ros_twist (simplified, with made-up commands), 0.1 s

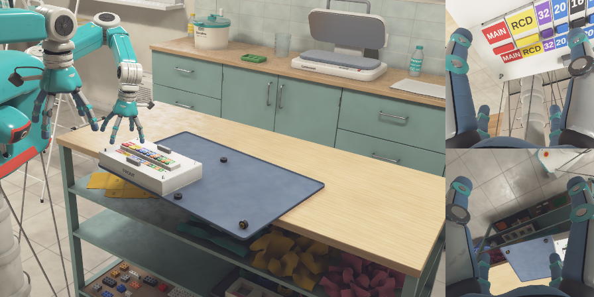R 391 -149 367, 0 0 -100, 0 100 0, 126, tips 0 -73 123, 72 0 123, 0 72 123, -72 0 123. L 276 351 128, -14 -7 -99, 99 -2 -14, 126, tips 0 73 124, 72 0 123, 0 -73 123, -73 0 123. Base. Camera 969 -1023 756, -22 89 -40, 97 26 4

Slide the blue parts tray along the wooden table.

right_twist: {linear: {x: 0.000, y: 0.000, z: 0.000}, angular: {x: 0.00, y: 0.00, z: 0.00}}
right_gripper: {position: 0.126}
right_thumb: {thumb_x: 0.000, thumb_y: 0.000, thumb_z: 0.000}
right_index: {index_x: 0.000, index_y: 0.000, index_z: 0.000}
right_middle: {middle_x: 0.000, middle_y: 0.000, middle_z: 0.000}
right_ring: {ring_x: 0.000, ring_y: 0.000, ring_z: 0.000}
left_twist: {linear: {x: 0.097, y: -0.221, z: 0.009}, angular: {x: 0.29, y: -0.08, z: -1.41}}
left_gripper: {position: 0.126}
left_thumb: {thumb_x: 0.000, thumb_y: 0.000, thumb_z: 0.000}
left_index: {index_x: 0.000, index_y: 0.000, index_z: 0.000}
left_middle: {middle_x: 0.000, middle_y: 0.000, middle_z: 0.000}
left_ring: {ring_x: 0.000, ring_y: 0.000, ring_z: 0.000}
cmd_vel: {linear: {x: 0.000, y: 0.000}, angular: {z: 0.00}}
